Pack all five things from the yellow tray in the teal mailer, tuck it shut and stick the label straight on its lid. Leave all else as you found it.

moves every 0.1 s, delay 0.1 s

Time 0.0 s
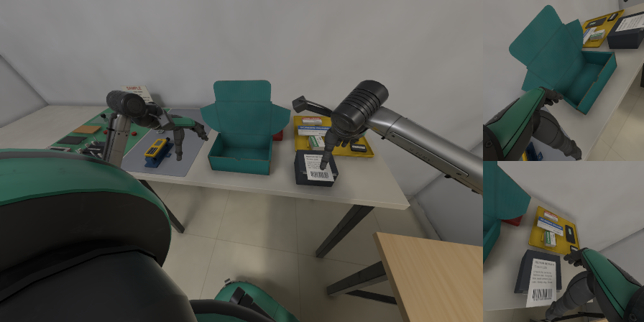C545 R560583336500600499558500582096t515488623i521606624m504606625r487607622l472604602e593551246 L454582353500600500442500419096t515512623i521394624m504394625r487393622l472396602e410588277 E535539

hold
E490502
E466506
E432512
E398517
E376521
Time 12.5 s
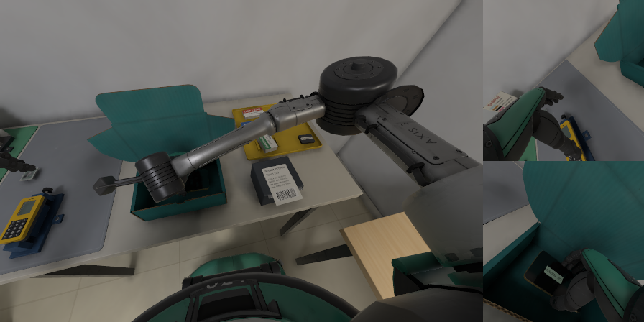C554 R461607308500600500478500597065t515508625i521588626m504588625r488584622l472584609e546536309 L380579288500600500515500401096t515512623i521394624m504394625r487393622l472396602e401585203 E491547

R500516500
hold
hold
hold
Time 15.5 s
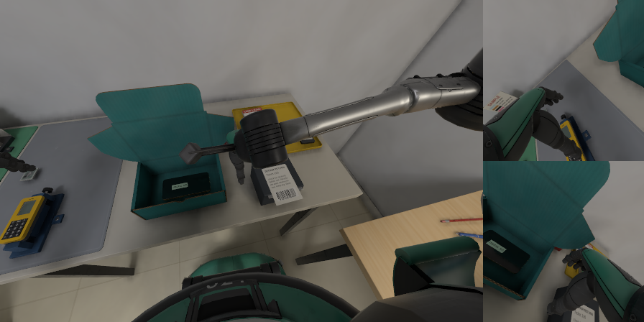C554 R503587312501600498478502597086t515496625i521597626m504598625r488598621l473597606e589526301 L380579288500600500515500401096t515512623i521394624m504394625r487393622l472396602e401585203 E491547

R541501528500500500500
R531502537503500501500
R522505547503500501500
R516506555502501501500
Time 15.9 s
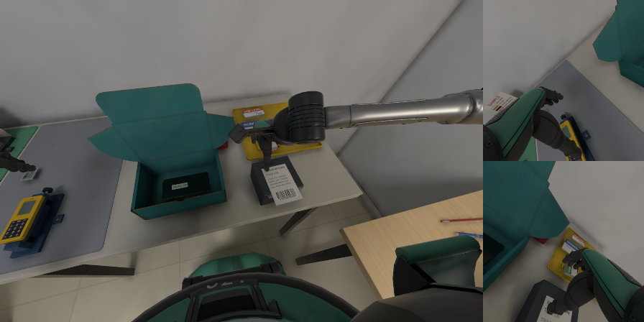C554 R519588324501600499478501597086t515496625i521597626m504598625r488598621l473597606e607527289 L380579288500600500515500401096t515512623i521394624m504394625r487393622l472396602e401585203 E491547

R513507559
R512506559
R512506559
R512506559e487499512
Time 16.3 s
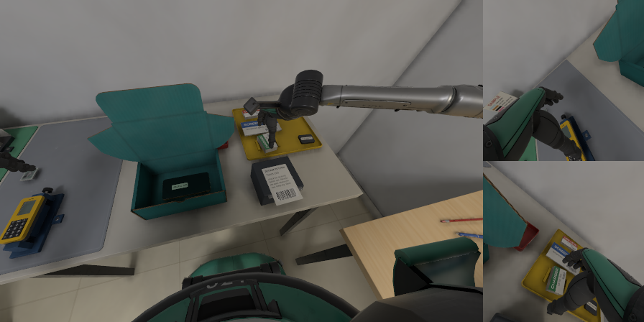C554 R525591347500600499478501598086t515496625i521597626m504598625r488598621l473597606e608528288 L380579288500600500515500401096t515512623i521394624m504394625r487393622l472396602e401585203 E491547

R511507560
R511507560
R509515551
R506528535
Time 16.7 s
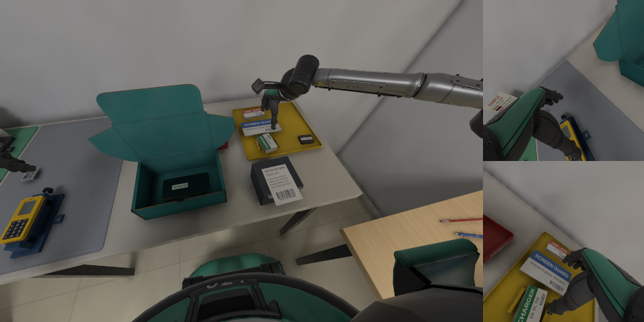C554 R530594371500600499478501598086t515496625i521597626m504598625r488598621l473597606e602529294 L380579288499600500515500401096t515512623i521394624m504394625r487393622l472396602e401585203 E491547

R503531518
R500519506
R499505501
hold
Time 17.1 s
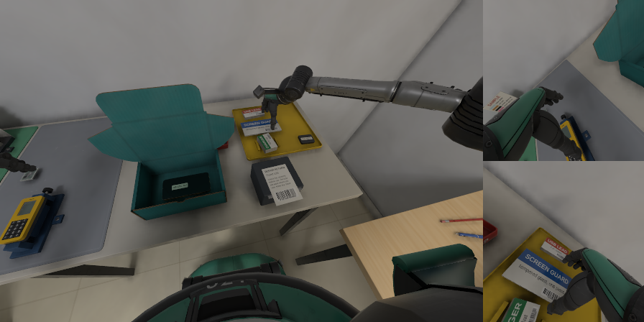C554 R531603378500600500478500598086t515496625i521597626m504598625r488598621l473597606e597533297 L380579288500600500515500401096t515512623i521394624m504394625r487393622l472396602e401585203 E491547

hold
hold
hold
R500509501500499500500t500499499i500501499r500501500
R501518501
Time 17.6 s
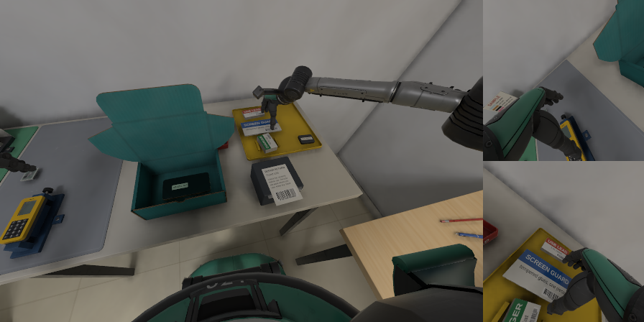C554 R531603378500600500478500598086t515496625i521597626m504598625r488598621l473597606e597533297 L380579288500600500515500401096t515512623i521394624m504394625r487393622l472396602e401585203 E491547

R502525501t500499500i500501500
R502522502
R501515501
hold
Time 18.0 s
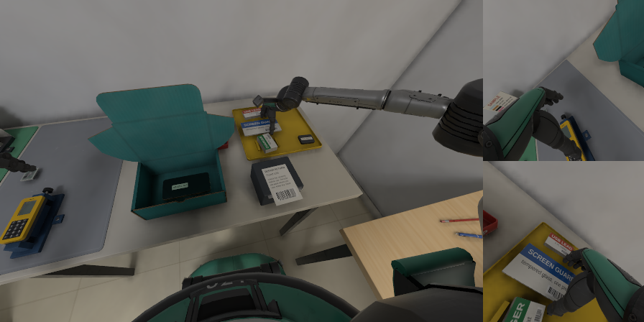C554 R532611378500600500477500597088t515495624i521599625m504598625r488599621l473597606e595536298 L380579288500600500515500401096t515512623i521394624m504394625r487393622l472396602e401585203 E491547

hold
hold
hold
Rt500502500i500498500m500497501r500496500l500497501
Rt500504500i500496500m500494501r500494500l500495502
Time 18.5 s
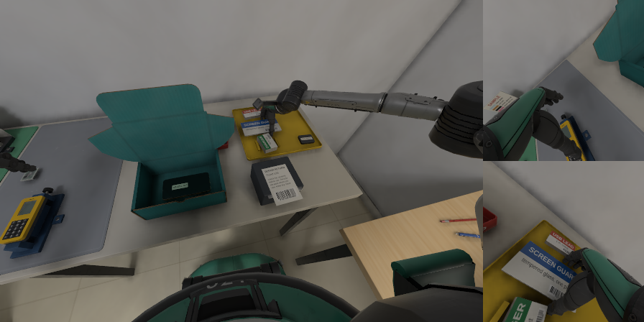C554 R532613378500600500477500597088t515495625i521598626m504598625r487599621l473597606e595537298 L380579288500600500515500401096t515512623i521394624m504394625r487393622l472396602e401585203 E491547

Rm500495500r500494500l500495502
Rt500503500i500496500m500496500r500494500l499494501
Rt500503500i500496500m500495500r500494500l499496500
Rt500503500m500495500r500494500l499498500
